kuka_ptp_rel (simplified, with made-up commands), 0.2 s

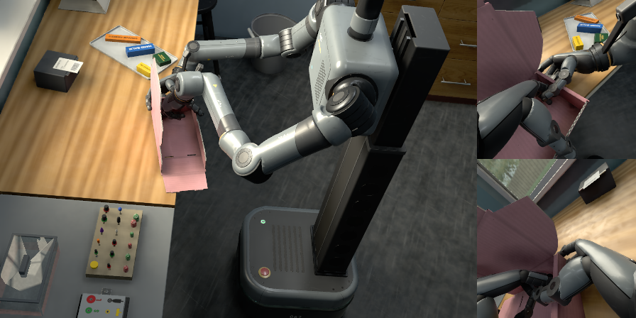R joints 9 32 -12 83 102 -49 15, 568 -160 805, -9 97 -24, 97 3 -23, 44, tips 37 5 122, 27 85 125, 6 45 65, -13 41 58. L joints 44 13 -63 86 40 -69 63, 492 -143 802, -41 -21 -89, -90 28 34, 96, tips 19 12 122, 29 -107 122, 6 -100 127, -12 -32 89. Torso joints 657. Base. Camera 446 1205 2095, -8 -67 -74, -99 -1 11

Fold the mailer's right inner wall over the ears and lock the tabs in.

R: PTP_REL {A1 0.17, A2 -0.23, A3 0.07, A4 -0.56, A5 0.19, A6 -0.14, A7 -0.73}
R: GRIP(29.7)
R: SET_index({index_x 0.0, index_y -1.2, index_z 0.0})
R: SET_middle({middle_x 0.0, middle_y -0.8, middle_z 3.1})
R: SET_ring({ring_x -0.1, ring_y -0.5, ring_z 2.5})
L: PTP_REL {A1 0.04, A2 -0.03, A3 0.02, A4 -0.07, A5 0.05, A6 -0.01, A7 -0.03}
